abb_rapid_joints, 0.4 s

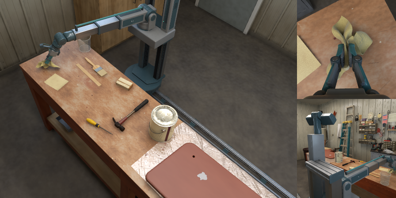R joints 7 94 174 174 -12 -60 -160, 969 -160 949, 52 -24 -82, -42 -91 0, 7. Torso joints 591. Base. Camera 1575 1317 2383, -50 -38 -78, -69 72 9
MoveAbsJ [7.5,93.8,174.3,174.3,-11.5,-60.4,-159.8], vmax, fine, tool0;
g_MoveTo 7.2;
Set_torso [590.8];
Set_base [0.0,0.0,0.0];

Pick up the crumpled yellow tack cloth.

MoveAbsJ [5.0,100.4,175.9,175.9,-10.6,-67.2,-160.9], vmax, fine, tool0;
g_MoveTo 5.5;
